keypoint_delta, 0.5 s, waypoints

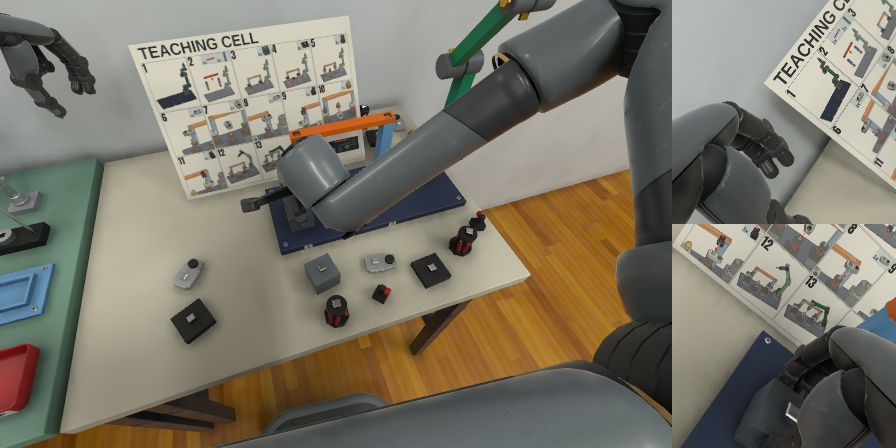R -76 471 374, 1 100 -2, -31 2 95, 41, tips 16 16 123, 26 74 125, 6 74 125, -14 43 57. L -413 268 438, -1 100 0, -9 0 -100, 45, tips 17 -16 123, 26 -78 124, 6 -77 125, -13 -40 66. Base. Head -11 54. Camera 523, 0 81 58, 100 0 0

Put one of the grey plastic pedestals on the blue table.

R500504501496500514505499486t504530493i499485497m500484496r500500500 L500500500500500505500500496t501499500i500500500m500500499r500500500
